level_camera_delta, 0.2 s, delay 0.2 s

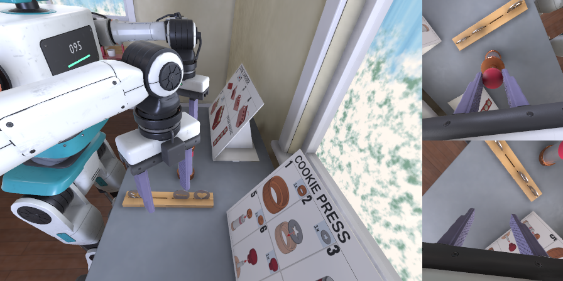R -68 352 264, 0 100 0, 74 0 67, 75. L -58 356 511, 1 100 0, -94 1 34, 40. Base. Camera 1368, 4 61 79, 100 -6 0

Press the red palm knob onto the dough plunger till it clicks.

R501500500500500500500 L500501500500500500461 B500500500
